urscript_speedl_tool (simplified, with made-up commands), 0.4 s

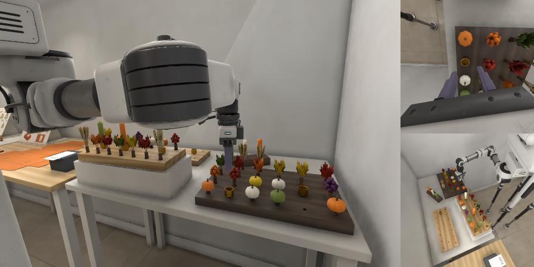R 76 234 585, 0 100 1, 14 -1 99, 46. Base. Camera 382, -1 23 97, 100 5 0

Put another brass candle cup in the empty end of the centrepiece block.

speedl(in_tool([-0.002, -0.007, 0.038, 0.00, 0.00, 0.00]), a=5)
rq_move(149)
set_base([0.000, 0.000, 0.000])
